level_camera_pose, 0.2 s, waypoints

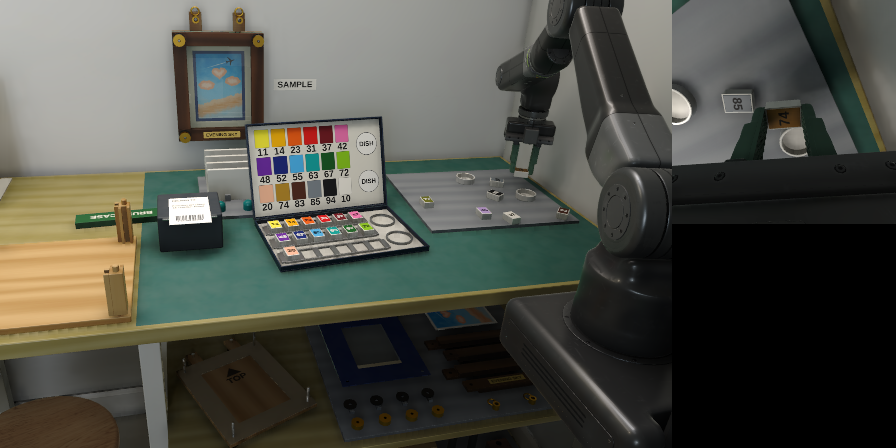R 489 519 1398, 0 100 0, 98 0 -18, 33. Base. Camera 1382, 2 45 89, 100 -5 0
R622630600500600500598500482033 B500500500

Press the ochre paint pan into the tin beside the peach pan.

R613628592500600500597500475000
